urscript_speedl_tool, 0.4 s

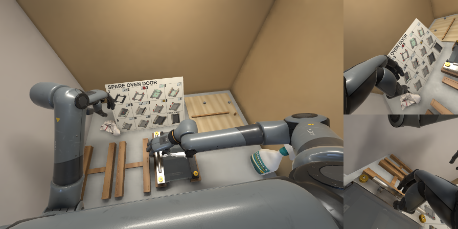R -66 636 211, -17 98 -2, -97 -17 -14, 32, tips 17 22 123, 26 71 124, 6 71 124, -15 71 121. L -281 460 343, 0 100 0, -30 0 -95, 25, tips 17 -26 123, 25 -68 124, 6 -68 124, -13 -41 67. Base. Camera 708, 0 82 57, 100 0 0

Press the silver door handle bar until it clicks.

speedl(in_tool([-0.007, 0.004, -0.031, 0.00, 0.01, -0.07]), a=5) # right
rq_move(170) # right
set_thumb([0.000, 0.000, 0.000]) # right
set_index([0.000, 0.000, 0.000]) # right
set_middle([0.000, 0.000, 0.000]) # right
set_ring([0.000, 0.000, 0.000]) # right
speedl(in_tool([0.000, 0.000, 0.000, 0.00, 0.00, 0.00]), a=5) # left
rq_move(186) # left
set_thumb([0.000, 0.000, 0.000]) # left
set_index([0.000, 0.000, 0.000]) # left
set_middle([0.000, 0.000, 0.000]) # left
set_ring([0.000, 0.000, 0.000]) # left
set_base([0.000, 0.000, 0.000])
